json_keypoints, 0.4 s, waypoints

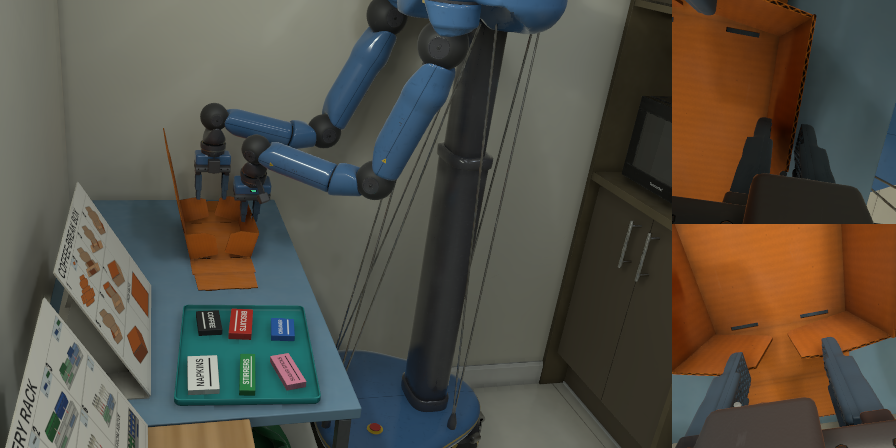R 551 -161 890, 2 0 -100, 100 3 2, 61. L 453 -73 861, 1 -29 -96, -100 -2 0, 22. Base. Camera 702 1742 1648, -24 -88 -40, -97 23 9
{"right": {"points": [548.6, -160.7, 1009.6, 510.4, -162.2, 888.8, 591.0, -159.5, 890.3]}, "left": {"points": [452.2, -37.8, 975.2, 432.3, -73.5, 860.5, 474.0, -72.7, 860.6]}, "base": [0.0, 0.0, 0.000]}

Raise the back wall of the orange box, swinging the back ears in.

{"right": {"points": [545.0, -161.9, 995.1, 502.9, -162.9, 875.2, 586.6, -160.0, 875.0]}, "left": {"points": [458.5, -8.4, 1016.2, 443.0, -43.8, 901.0, 480.2, -37.3, 900.2]}, "base": [-0.2, 0.1, 0.000]}
